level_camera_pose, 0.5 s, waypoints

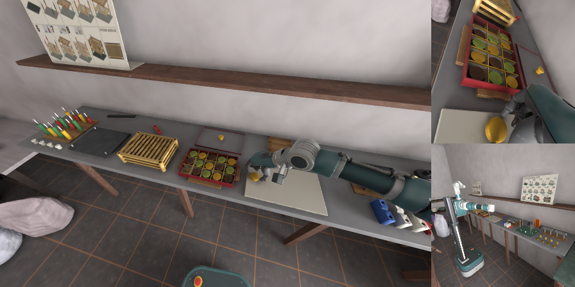R 159 511 319, 0 100 -1, -74 1 67, 28, tips 15 17 124, 15 76 125, 7 44 74, -10 40 66, -21 39 60. Base. Head 9 46. Camera 543, 0 72 70, 100 0 0
R540628330500600499426501567028t500500500i500500500m500500500r500500500l500500500 B500500500 E500500

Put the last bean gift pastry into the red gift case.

R540629330500600499426501567020t500505500i500495500
